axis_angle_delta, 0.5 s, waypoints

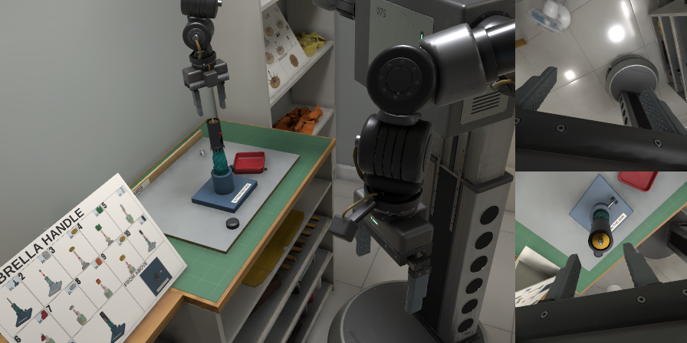R 476 -340 312, 0 0 -100, -99 -11 0, 57. L 452 441 382, 0 0 -100, 0 -100 0, 110. Base. Camera 757 845 902, -26 -79 -56, -92 37 -10

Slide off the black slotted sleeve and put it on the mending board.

right position: 0.0 -0.6 -6.9; rotation: -0.72 0.69 0.09 0.3
left position: 0.1 0.0 -0.1
base: 0.0 0.0 0.0
